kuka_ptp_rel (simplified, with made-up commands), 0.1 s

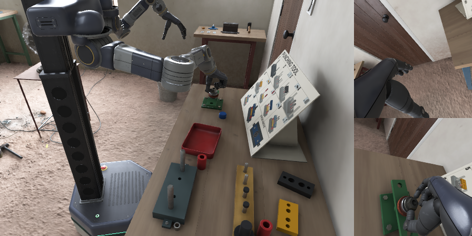R joints 29 84 -97 87 61 -52 40, 564 -41 893, -1 0 -100, 88 47 0, 17, tips 17 24 106, 17 69 108, 6 43 74, -10 40 66, -21 39 59. L joints 78 73 -54 116 70 -96 24, 425 337 1052, 0 0 -100, -100 0 0, 96, tips 15 12 123, 21 -106 124, 4 -106 125, -13 -107 122, -28 -104 102. Torso joints 550. Base. Camera 227 -1031 1425, 13 82 -55, 99 -15 0

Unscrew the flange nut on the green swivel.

R: PTP_REL {A1 -2.78, A2 0.21, A3 0.15, A4 0.06, A5 -3.66, A6 -6.83, A7 11.88}
R: GRIP(17.1)
R: SET_little({little_x -0.2, little_y -0.1, little_z 1.1})
L: PTP_REL {A1 -0.10, A2 0.25, A3 0.22, A4 -0.11, A5 0.22, A6 -0.14, A7 0.08}
SET_torso({t1 -1.5})
